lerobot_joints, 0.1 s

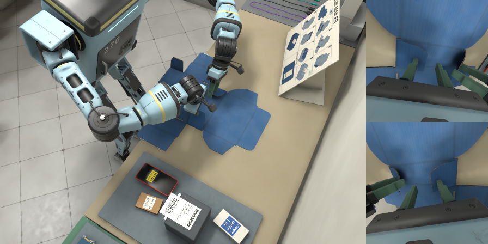R joints 98 24 -84 92 87 -73 58, 503 -19 61, -2 35 -94, 12 -93 -35, 50. L joints 97 36 -86 98 88 -67 62, 505 88 45, 2 -38 -92, 5 -92 38, 45. Torso joints 446. Base. Camera 865 -653 1072, -31 44 -84, 83 55 -2
{"right_j1.pos": 97.8, "right_j2.pos": 24.4, "right_j3.pos": -83.6, "right_j4.pos": 91.9, "right_j5.pos": 86.6, "right_j6.pos": -72.6, "right_j7.pos": 58.3, "right_grip.pos": 46, "left_j1.pos": 97.1, "left_j2.pos": 36.0, "left_j3.pos": -86.0, "left_j4.pos": 97.7, "left_j5.pos": 88.0, "left_j6.pos": -66.7, "left_j7.pos": 62.2, "left_grip.pos": 41, "t1.pos": 446.0, "forward.pos": 0.0, "left.pos": 0.0, "turn_left.pos": 0.0}

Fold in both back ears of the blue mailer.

{"right_j1.pos": 102.4, "right_j2.pos": 23.0, "right_j3.pos": -86.5, "right_j4.pos": 100.0, "right_j5.pos": 83.7, "right_j6.pos": -79.4, "right_j7.pos": 54.1, "right_grip.pos": 50, "left_j1.pos": 101.9, "left_j2.pos": 34.7, "left_j3.pos": -87.6, "left_j4.pos": 98.0, "left_j5.pos": 87.5, "left_j6.pos": -75.2, "left_j7.pos": 65.5, "left_grip.pos": 41, "t1.pos": 446.2, "forward.pos": -0.2, "left.pos": 0.0, "turn_left.pos": 0.0}
